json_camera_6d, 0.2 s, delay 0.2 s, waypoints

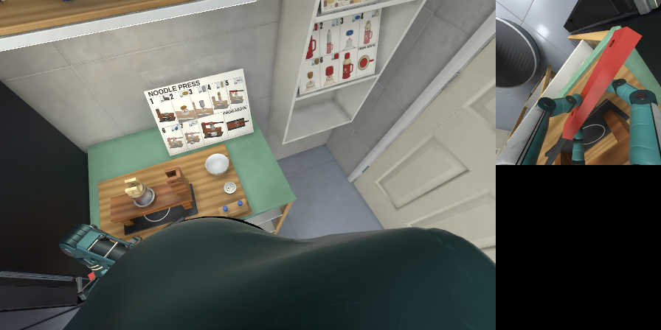R -419 324 756, -15 32 93, -49 -84 21, 66, tips 0 -2 150, 43 25 153, -63 36 152. Base. Camera 890, 0 -50 -87
{"arm": {"position": [-0.419, 0.324, 0.756], "rotation": [-0.859, 0.426, -0.284, -0.490, -0.845, 0.215], "gripper": 0.066, "thumb": [0.000, -0.002, 0.150], "index": [0.043, 0.025, 0.153], "middle": [-0.063, 0.036, 0.152]}, "base": [0.000, 0.000, 0.000]}

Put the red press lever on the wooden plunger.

{"arm": {"position": [-0.418, 0.344, 0.743], "rotation": [-0.772, 0.532, -0.348, -0.593, -0.800, 0.094], "gripper": 0.052, "thumb": [0.000, 0.012, 0.140], "index": [0.031, 0.018, 0.152], "middle": [-0.055, 0.032, 0.154]}, "base": [0.000, 0.000, 0.000]}
